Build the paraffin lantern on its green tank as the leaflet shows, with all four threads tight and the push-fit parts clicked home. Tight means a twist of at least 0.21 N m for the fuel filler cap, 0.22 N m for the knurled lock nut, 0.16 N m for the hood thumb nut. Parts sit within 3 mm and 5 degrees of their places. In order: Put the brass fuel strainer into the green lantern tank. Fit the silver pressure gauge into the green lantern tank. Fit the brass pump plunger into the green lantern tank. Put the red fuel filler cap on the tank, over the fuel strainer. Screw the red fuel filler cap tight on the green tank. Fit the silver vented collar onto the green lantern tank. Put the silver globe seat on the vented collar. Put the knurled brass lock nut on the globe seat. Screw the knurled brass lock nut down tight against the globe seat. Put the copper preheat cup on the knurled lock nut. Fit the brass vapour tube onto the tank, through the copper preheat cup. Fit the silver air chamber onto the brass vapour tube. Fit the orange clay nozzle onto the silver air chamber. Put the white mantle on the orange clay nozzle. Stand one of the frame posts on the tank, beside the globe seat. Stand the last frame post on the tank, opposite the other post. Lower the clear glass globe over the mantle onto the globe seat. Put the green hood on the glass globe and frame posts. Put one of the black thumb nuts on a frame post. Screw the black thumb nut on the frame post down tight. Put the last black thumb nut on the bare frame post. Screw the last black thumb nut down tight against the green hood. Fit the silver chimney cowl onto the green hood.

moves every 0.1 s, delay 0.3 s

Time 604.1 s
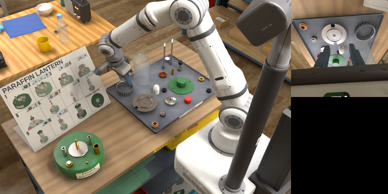C544 R485717510525595519439500580044e537608463

R525497544500519500500
R524497544501519500500
R524496544501520500500
R524496543500520500500
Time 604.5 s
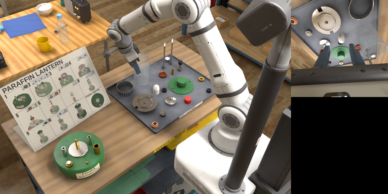C544 R496716528530595511464501593044e539611474

R525497544500519500500
R524497544501519500500
R524497544501520500500
R524497544500520500500
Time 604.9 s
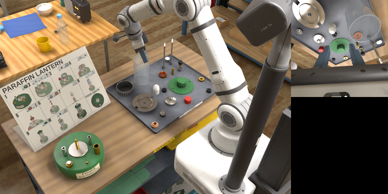C544 R506714547531595502493501600044e542616485

R524497544500519500500
R523497544501519500500
R523497543501519500500
R523497541500519500500
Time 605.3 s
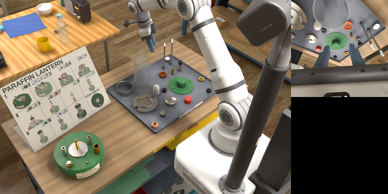C544 R518713568530595492525501597044e546624498

R521499538500519500500
R516501531501520500500
R512504525501519500500
R513513524500514500500
